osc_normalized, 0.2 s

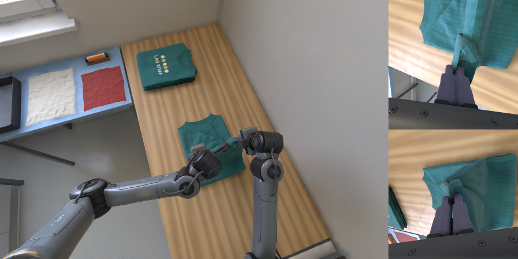R 452 -187 228, 35 13 -93, -87 -32 -37, 8. L 382 -5 228, 35 13 -93, -87 -32 -38, 5. Base. Head 2 69. Camera 215 2 935, 36 1 -93, 3 -100 0

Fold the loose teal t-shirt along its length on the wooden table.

[0.000, 0.000, 0.000, 0.000, 0.000, 0.000, 0.91, 0.000, 0.000, 0.000, 0.000, 0.000, 0.000, 1.00, 0.000, 0.000, 0.000, 0.000, 0.000]
